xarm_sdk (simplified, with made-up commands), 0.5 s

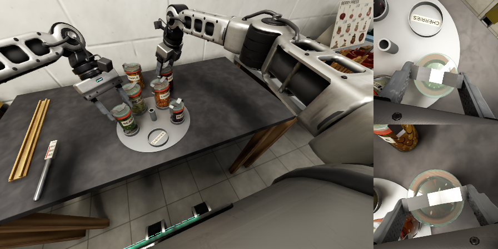R 675 -126 126, 32 25 -91, 62 -78 0, 81. L 473 79 116, -35 -24 -91, -55 83 0, 63. Base. Head -20 52. Camera 111 -26 424, 58 -21 -78, -34 -94 0
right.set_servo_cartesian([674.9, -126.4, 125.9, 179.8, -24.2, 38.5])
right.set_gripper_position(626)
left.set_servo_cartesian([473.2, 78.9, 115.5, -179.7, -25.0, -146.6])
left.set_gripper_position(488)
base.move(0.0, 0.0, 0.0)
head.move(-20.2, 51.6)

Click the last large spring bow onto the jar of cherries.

right.set_servo_cartesian([675.2, -126.4, 128.2, 179.8, -24.2, 38.5])
right.set_gripper_position(549)
left.set_servo_cartesian([473.9, 79.8, 104.3, -180.1, -24.6, -146.4])
left.set_gripper_position(409)
base.move(0.1, 0.0, 0.0)
